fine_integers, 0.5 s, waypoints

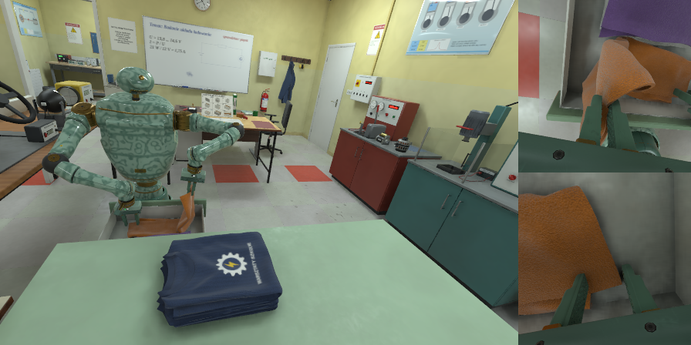R 402 -10 658, -6 6 -100, 0 -100 -6, 43. L 435 276 850, 0 -13 -99, -2 -99 13, 9. Base. Camera 1473 283 1459, -87 28 -41, 25 96 13
40168,-953,65801,-30828,-5,996,4299,43492,27638,84998,30066,-321,30,893,0,0,0

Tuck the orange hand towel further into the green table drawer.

40228,-1007,65696,-30835,5,996,3705,43493,27642,85001,30062,-307,26,482,0,-3,0
